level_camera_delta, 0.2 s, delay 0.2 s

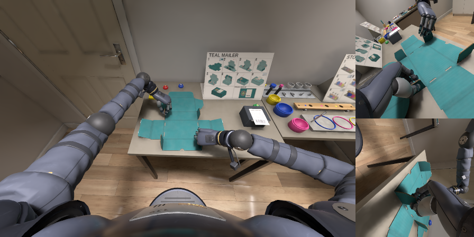R 127 554 293, 3 81 59, -100 7 -4, 0, tips 16 42 123, 24 54 126, 3 53 125, -13 48 122, -28 50 109. L -79 554 467, -1 98 -17, -99 1 15, 0, tips 17 -41 124, 24 -53 125, 3 -52 124, -13 -49 122, -28 -51 109. Base. Head 0 53. Camera 607, 0 80 61, 100 0 0

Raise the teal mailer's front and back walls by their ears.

R501500513467501501500t504527486i495481492m501489496r500500500l500500500 L500500486533500498501t501470484i496519491m501507497r501504498l500502500 B500500500 E501500
